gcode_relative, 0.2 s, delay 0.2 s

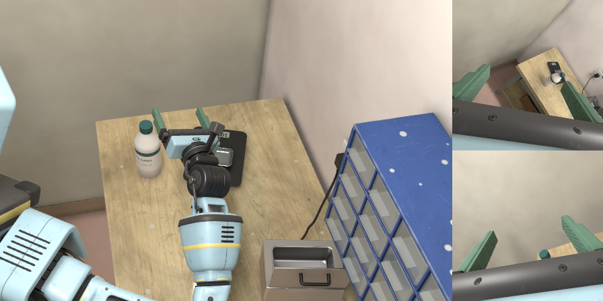R 515 -333 370, 72 69 3, 67 -68 -30, 100. L 383 298 461, 77 -39 -50, -20 -90 39, 110. Camera -326 -759 1296, 63 23 -74, 39 -92 5

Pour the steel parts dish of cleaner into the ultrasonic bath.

T1 G91 G1 X21.0 Y5.7 Z-21.9 A4.1 B1.3 C-3.2 S100.0
